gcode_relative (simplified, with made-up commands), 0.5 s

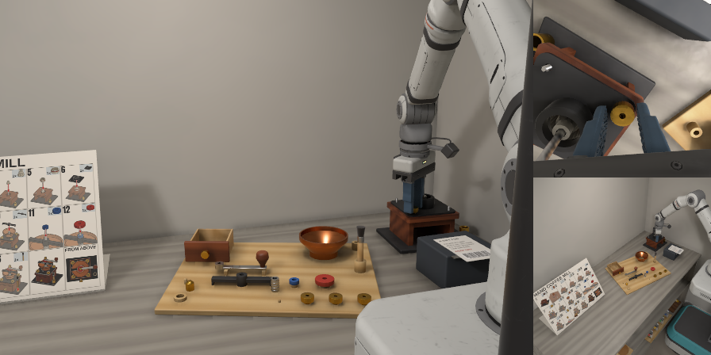R 635 -147 108, 3 -3 -100, -53 85 -5, 30. Base. Camera -391 449 488, 94 -23 -26, -25 -97 -3

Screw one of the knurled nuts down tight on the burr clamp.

G91 G1 X0.1 Y0.0 Z-0.6 A-0.9 B2.3 C55.4 S30.5
